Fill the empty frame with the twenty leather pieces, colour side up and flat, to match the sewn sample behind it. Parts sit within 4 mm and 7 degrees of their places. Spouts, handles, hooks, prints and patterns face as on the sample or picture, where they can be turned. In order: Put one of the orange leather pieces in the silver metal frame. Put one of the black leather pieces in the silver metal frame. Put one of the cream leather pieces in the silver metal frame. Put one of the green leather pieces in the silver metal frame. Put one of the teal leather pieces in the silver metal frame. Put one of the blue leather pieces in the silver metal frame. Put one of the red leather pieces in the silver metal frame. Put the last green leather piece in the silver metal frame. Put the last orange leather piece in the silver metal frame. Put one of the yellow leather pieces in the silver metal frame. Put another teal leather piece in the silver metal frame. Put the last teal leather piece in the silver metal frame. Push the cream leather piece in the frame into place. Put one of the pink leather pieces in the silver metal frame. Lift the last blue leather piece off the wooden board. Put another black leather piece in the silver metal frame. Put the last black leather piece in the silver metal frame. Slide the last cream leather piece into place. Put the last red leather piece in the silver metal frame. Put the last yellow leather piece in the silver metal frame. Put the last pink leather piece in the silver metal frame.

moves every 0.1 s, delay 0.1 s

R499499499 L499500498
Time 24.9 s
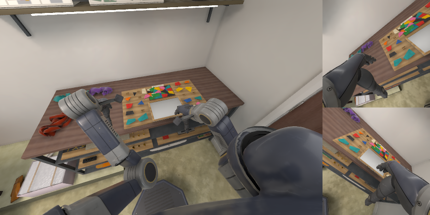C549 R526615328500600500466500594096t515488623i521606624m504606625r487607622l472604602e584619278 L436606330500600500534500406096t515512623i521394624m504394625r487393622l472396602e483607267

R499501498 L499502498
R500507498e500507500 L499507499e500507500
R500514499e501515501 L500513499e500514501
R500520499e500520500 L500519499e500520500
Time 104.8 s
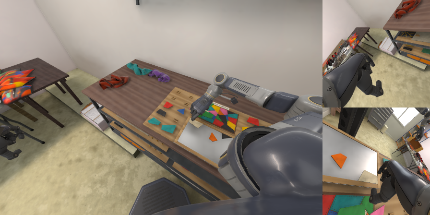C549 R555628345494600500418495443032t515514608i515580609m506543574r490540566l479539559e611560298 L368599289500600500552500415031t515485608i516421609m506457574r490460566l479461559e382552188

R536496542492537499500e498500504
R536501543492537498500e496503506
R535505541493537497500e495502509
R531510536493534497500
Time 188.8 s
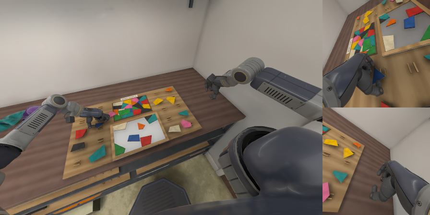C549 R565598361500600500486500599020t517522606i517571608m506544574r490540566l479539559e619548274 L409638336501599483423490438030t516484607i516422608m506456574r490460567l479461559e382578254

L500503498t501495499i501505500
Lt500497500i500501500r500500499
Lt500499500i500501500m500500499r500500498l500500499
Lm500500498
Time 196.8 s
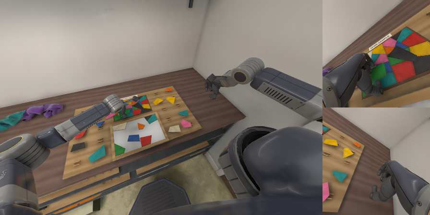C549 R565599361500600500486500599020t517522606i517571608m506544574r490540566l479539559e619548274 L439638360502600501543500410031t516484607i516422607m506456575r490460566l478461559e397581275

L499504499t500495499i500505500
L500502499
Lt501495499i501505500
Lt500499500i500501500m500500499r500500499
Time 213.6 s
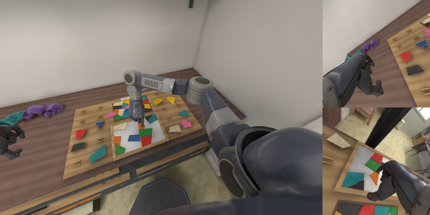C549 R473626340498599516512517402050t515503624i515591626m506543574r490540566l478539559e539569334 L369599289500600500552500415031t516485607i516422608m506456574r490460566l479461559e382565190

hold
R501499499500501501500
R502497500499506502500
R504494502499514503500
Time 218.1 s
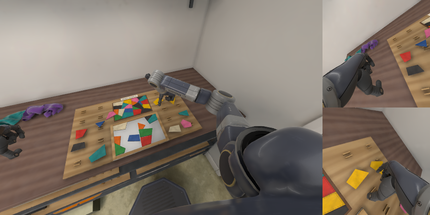C549 R506630376488599489572517567050t515503624i515591626m506543574r490540566l478539559e563582330 L369599289500600500552500415031t516485607i516422608m506456574r490460566l479461559e382565190

R501507500e500500500
R501504499
hold
R502499500
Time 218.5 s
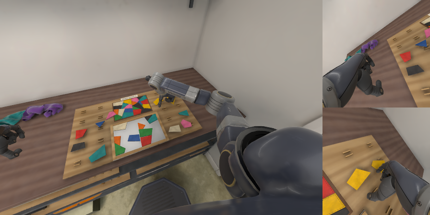C549 R506633376488599489572517567050t515503624i515591626m506543574r490540566l478539559e563582329 L369599289500600500552500415031t516485607i516422608m506456574r490460566l479461559e382565190

R503500501
R505500503
R506499504
R507499505
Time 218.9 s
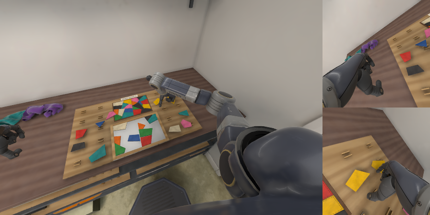C549 R507633377488599489572517567050t515503624i515591626m506543574r490540566l478539559e564583329 L369599289500600500552500415031t516485607i516422608m506456574r490460566l479461559e382565190

R507499505
R507499504
R506500504
hold
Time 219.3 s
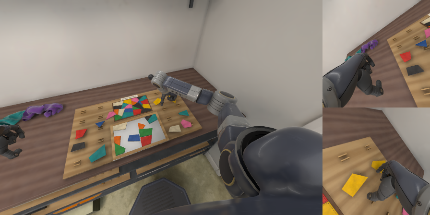C549 R510633380487599489572517567050t515503624i515591626m506543574r490540566l478539559e565582329 L369599289500600500552500415031t516485607i516422608m506456574r490460566l479461559e381565190

R502499500
R501495499
R501489498
R507479492
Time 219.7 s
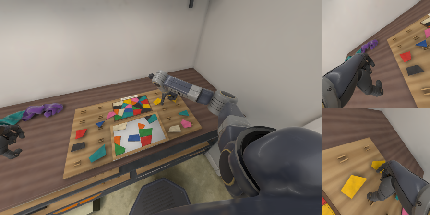C549 R510630380487599489572517567050t515503624i515591626m506543574r490540566l478539559e565581329 L369599289500600500552500415031t516485607i516422608m506456574r490460566l479461559e381565190

R512472486e514489499
R510481489
R505493496
hold
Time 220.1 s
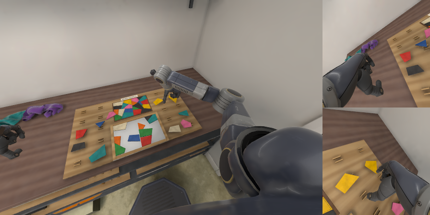C549 R513623377487599489572517567050t515503624i515591626m506543574r490540566l478539559e570579329 L369599289500600500552500415031t516485607i516422608m506456574r490460566l479461559e381565190

hold
hold
R503497504504496501500t500501499i500498497
R507496511508492503500t500507493i500489484
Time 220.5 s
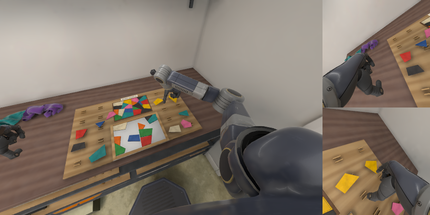C549 R513623377487599489572516568049t515503624i515590626m506543574r490540566l478539559e570579329 L369599289500600500552500415031t516485607i516422608m506456574r490460566l479461559e382565190

R513502519513488504500t500511485
R516509525517485504500t501510492i500498500l501500500
R515514525518484503500t500510496i501494501m500500498r500500498l501500498
R513517522517485503500t500501496i501499497m500500501r499500500l501500500e526513479
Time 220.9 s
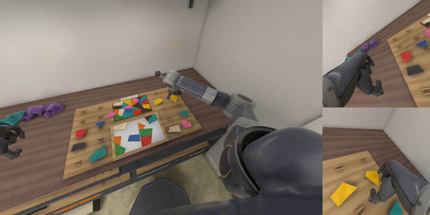C549 R519626388482598509554502584031t516516614i515580617m506543574r490540566l479539559e582583321 L369599289500600500552500415031t516485607i516422608m506456574r490460566l479461559e381565190

R509516515514488502500t500504496i501494495m500500499r500500499l500500499
R505513507510492501500t500510496i501490496m500500497r500500497l500501498
R502508502505496500500t500497498i500503497m500500501r500500501l500500501
R501502500502499500500t500498501i500501499m500500501r500500501l500500501
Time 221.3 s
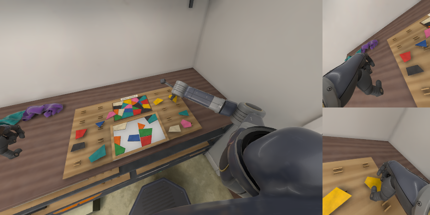C549 R521631393478595521543490590019t515523610i516571611m506544572r490540564l479540557e588586316 L369598289500600500552500415031t516485607i516422608m506456574r490460566l479461559e381565190

Rt500492499i499508499m500500502r500500502l500500502
Rl500500501
R501501499
R501505499
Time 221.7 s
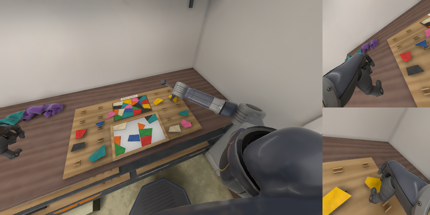C549 R521631393478595522542489590031t516515608i516579609m506543574r490540566l478539559e588587315 L369599289500600500552500415031t516485607i516422608m506456574r490460566l479461559e381565190

R501509499
R501510500
R501509500
R501507499
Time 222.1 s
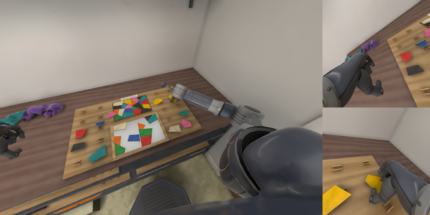C549 R521635393478595522542489590032t516515608i515579609m506543574r490540566l478539559e588589315 L369599289500600500552500415031t516485607i516422608m506456574r490460566l479461559e381565190

R501504499
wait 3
Rt500503500i500497500l501500499
Rt500501500i500499500l501500500
Rt500503499i500497499
Rt501505499i501495498m500500497r500500497l500500498
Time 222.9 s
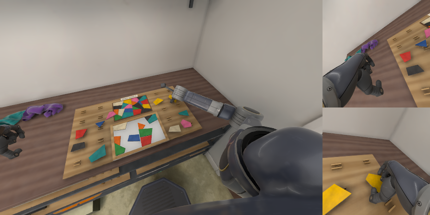C549 R521637393478595522542489590030t516516608i516578609m506543574r490540566l479539559e587590314 L369599289500600500552500415031t516485607i516422608m506456574r490460566l479461559e381565190

Rt501507499i501493498
Rt500498499i500502499m500500501r500500501l500500501
Ri499505500r500500502l500500502
Rr500500502
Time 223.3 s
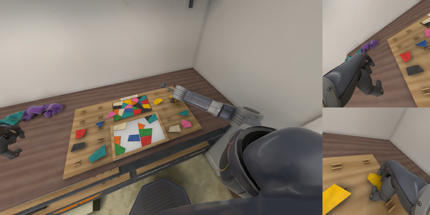C549 R521637393478595522542489590025t516519607i516575607m506543573r490540565l479539559e587590314 L369599289500600500552500415031t516485607i516422608m506456574r490460566l479461559e381565190

Rt500498500i500502500
hold
R501501499
R501503499t500504499i500496500
Rt500505499i500495500
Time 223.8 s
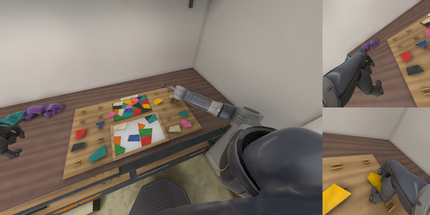C549 R521637393478595522542489590030t516516607i516578607m506543574r490540566l479539559e587590314 L369599289500600500552500415031t516485607i516422608m506456574r490460566l479461559e381565190

Rt501505500i501495500
Rt501503500i501495500
Rt500498500i500499500
Ri500501500m500500499r500500499l500500499
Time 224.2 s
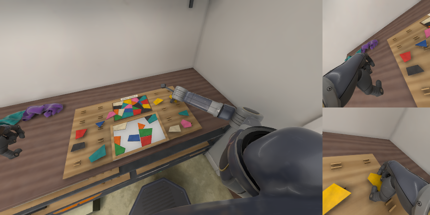C549 R521638393478595522542489590023t517520606i517573608m506543574r490540566l479539559e587590314 L369599289500600500552500415031t516485607i516422608m506456574r490460566l479461559e381565190

hold
Rt500501500i500499500
Rm500500499r500500499
R500497499t500502500i500497500m500500501r500500501l501500501
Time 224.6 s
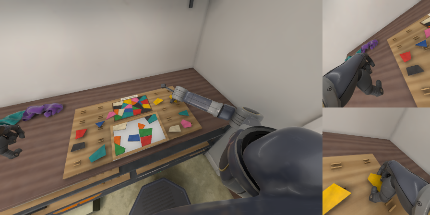C549 R521638393478595522542489590025t516519606i517574608m506543573r490540565l478539559e587590314 L369599289500600500552500415031t516485607i516422608m506456574r490460566l479461559e381565190

R500495499t500499500i500499500e501494502
R500492500t500499500m500500501r499500500
R501491500t500501500m500500499r500500499l500500499
R501490499t500501500
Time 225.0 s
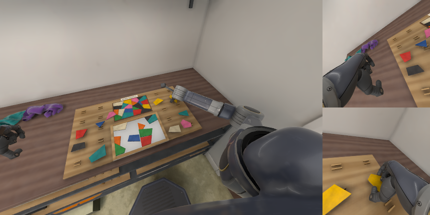C549 R521636393478595522542489590024t516519606i517572608m506543574r490540566l479539559e588589315 L369599289500600500552500415031t516485607i516422608m506456574r490460566l479461559e381565190

R501488499t500503500i500498500m500500501r500500501l500500501
R501489499t500504500m500500501l500500501
R500492499t500501500r500500501
R500495499t501502500
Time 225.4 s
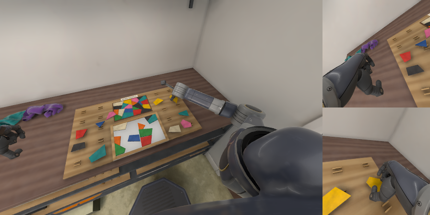C549 R521632393478595522542489590020t516522606i517570608m506543574r490540566l479539560e588587315 L369599289500600500552500415031t516485607i516422608m506456574r490460566l479461559e381565190

Rt500499500i500499500r500500499
Rt500502500r500501500
Rt500500499r500500499
Rt500501500r500500501
R501498499t499492501i499509500
R502495499500501500500t499490503i499511502
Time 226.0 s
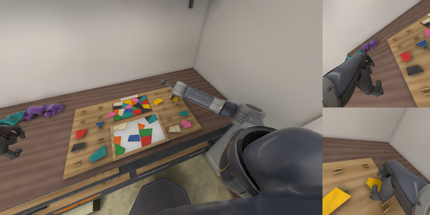C549 R521630393478595522542489590021t516522607i517571608m506543574r490540566l479539560e588587315 L369599289500600500552500415031t516485607i516422608m506456574r490460566l479461559e381565190

R504496498
R505501497499502500500i499503501
R506506497
R505506498499501500500
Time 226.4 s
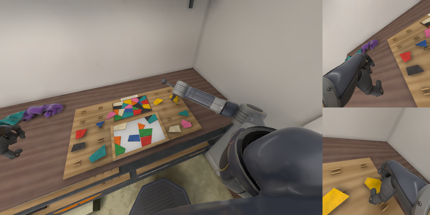C549 R523630393479595521544490589033t516514609i515580610m506543574r490540566l479539560e589587315 L369599289500600500552500415031t516485607i516422608m506456574r490460566l479461559e381565190

R503504499
R501502499500501500500
hold
hold
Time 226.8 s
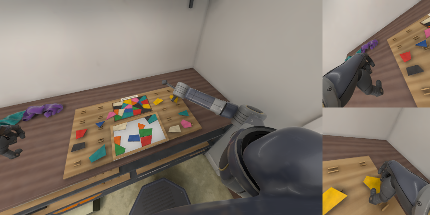C549 R524632392479596521546491588033t516514609i515580609m506543574r490540566l479539560e589588314 L369599289500600500552500415031t516485607i516422608m506456574r490460566l479461559e381565190

hold
R500504500
R500509500
R500511500501499500500
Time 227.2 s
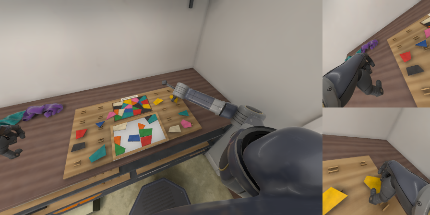C549 R524634393479596521546491589033t516514609i515580609m506543574r490540566l479539560e588588314 L369599289500600500552500415031t516485607i516422608m506456574r490460566l479461559e381565190

R500510499
R501507499
R501504499e499498502
Re500497502
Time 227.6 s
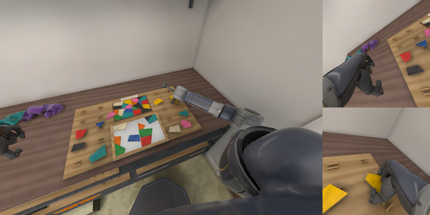C549 R523638393479595521545490589033t516514609i515580609m506543574r490540566l479539560e588590313 L369599289500600500552500415031t516485607i516422608m506456574r490460566l479461559e381565190

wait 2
Rt500502500i500498500r500500499
Rt500505499i501495499m500500498r500500498l500500499
Rt500502500i500498500m500501500r500500499l501500500
Rt500504499i500497499m500500499r500500499l500500499
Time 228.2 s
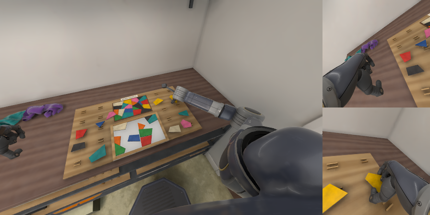C549 R523638392479595522545490589028t516517608i516576609m506544573r490540565l479539559e588590314 L369599289500600500552500415031t516485607i516422608m506456574r490460566l479461559e381565190

Rt501506498i501495498m500500497r500500497l501500497
Rt501507499i501494498
Rt501507497i501493497m500500497r500500497
R501501500t500504498i500496498m500500497r500500497l500500498
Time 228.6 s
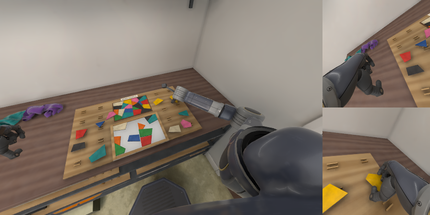C549 R523638392479595522545490589023t516521607i516573608m506544570r490540562l479539556e588590314 L369599289500600500552500415031t516485607i516422608m506456574r490460566l479461559e381565190

R501502500i500498500m500500497l500500498
R500502499t499500500i500500501m500500497r500501498l500501498
Rm500500499
Rt500499501m500500501r500501500l500501500
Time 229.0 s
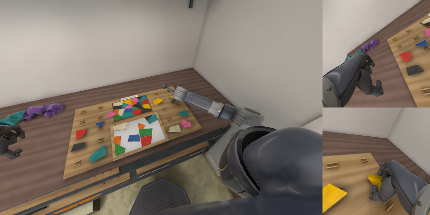C549 R523638393479595522545490589021t516522606i517572608m506544567r490541560l479540554e588590313 L369599290500600500552500415031t516485607i516422608m506456574r490460566l479461559e381565190

Rt501499500i500500499m500500502r500500501l500500501
R501499499m500500502r499500502l500499502
R501496499m500500502r499500502
R501493500m500500502r500500502l501500502
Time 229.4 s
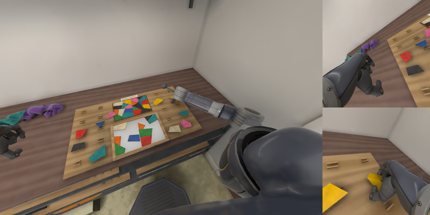C549 R523638392479595521545490589023t517521606i517573607m506544569r490541561l478540555e588590313 L369599290500600500552500415031t516485607i516422608m506456574r490460566l479461559e381565190

R501491500i500499500m500500502
R500490499r500500501
R500489499t499500500m500500501r500500501
R500489499t500501500m500500501l500499501
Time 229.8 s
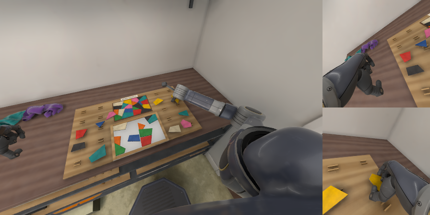C549 R523634393479595522545490589022t517521606i517573607m506544571r490541563l479540557e588589314 L369599289500600500552500415031t516485607i516422608m506456574r490460566l479461559e381565190

R501490499t500501500r500500501
R501493500m500500503r500500502l500499502
Rm500500502l500500501
R500499499m500500501
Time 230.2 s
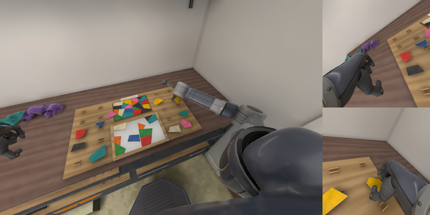C549 R523631393479595522545490589021t517522606i517572607m506544573r490540565l479539558e589588314 L369599289500600500552500415031t516485607i516422608m506456574r490460566l479461559e381565190

Rm500500499r500500499
Ri500499500r500500499
hold
R501499499500499500500
R503498499499495499500t500498501i500502501
R505497499499491498500t499495502i499505502m500500501r500500501e509491497
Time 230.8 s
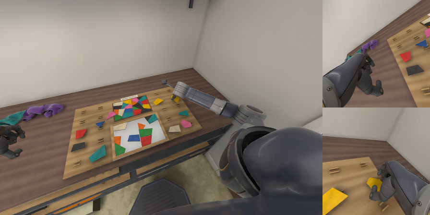C549 R523631392479596521543490590021t517522606i517572607m506544573r490540564l479539559e589587314 L369599289500600500552500415031t516485607i516422608m506456574r490460566l479461559e381565190

R505501498499488498500t499493502i499507502m500500502r500500502l500500501e511492495
R505505498500488498500e510496494
R504504499500493499500
hold
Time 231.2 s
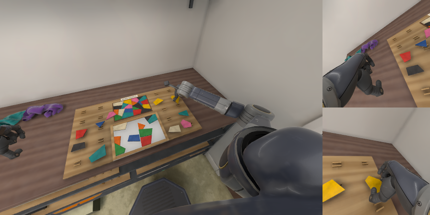C549 R525632392479596517529490595030t516516608i516578609m506544574r490540566l478539559e593585312 L369599289500600500552500415031t516485607i516422608m506456574r490460566l479461559e381565190

Rt500499500
hold
R500501499
R500505499
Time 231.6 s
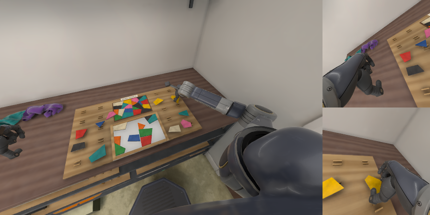C549 R525632392479596516527490596032t516514608i516579609m506544575r490540566l478539560e594585312 L369599290500600500552500415031t516485607i516422608m506456574r490460566l479461559e381565190

R500510499500500501500
R500512499
R500511499
R500508499
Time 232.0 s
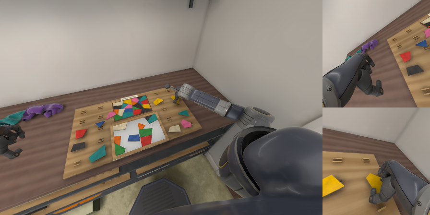C549 R525636392478596516528490596032t516514608i516579609m506544575r490540566l478539560e593587311 L369599289500600500552500415031t516485607i516422608m506456574r490460566l479461559e381565190

R500504499
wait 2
Rt500504498i500497498
Rt501505498i501496498
Ri501496499
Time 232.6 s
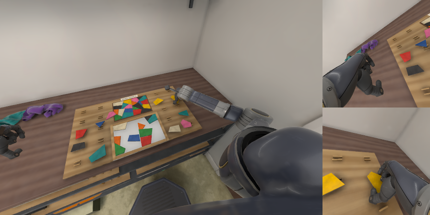C549 R525638392478596516528490596031t516515608i516578609m506544575r490540566l478539560e593589311 L369599289500600500552500415031t516485607i516422608m506456574r490460566l479461559e381565190

Rt501505500i501495500
Rt500504500i500495500
Rt500499500i500499500
Rm500500499r500500499
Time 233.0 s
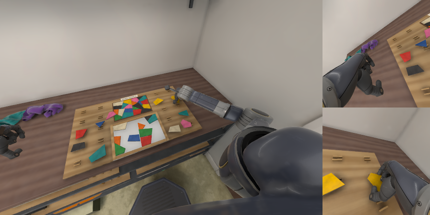C549 R525638392478596516528490596023t517520607i517573608m506544575r490540566l478539560e593589311 L369599290500600500552500415031t516485607i516422608m506456574r490460566l479461559e381565190

R501500500l501500499
R501501500t500501499i500499499m500500498
R501499499r500500499
R500495499i500499500l500500499
